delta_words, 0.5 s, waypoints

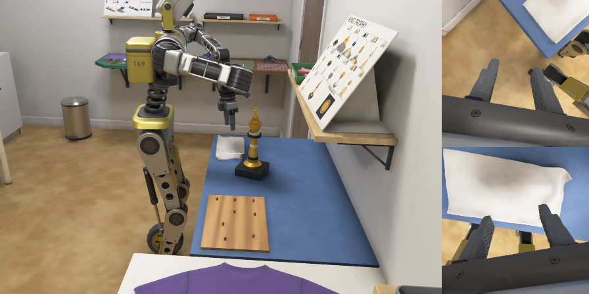R 56 628 1660, 10 99 3, 33 -1 -94, 61. L 56 580 1923, 18 94 -29, -84 0 -54, 43. Base. Camera 751, 1 41 91, 100 -2 0

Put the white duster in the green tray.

R right 10 up 7 away 16 cw 19 tipright 2 open 3 L right 0 B500500500
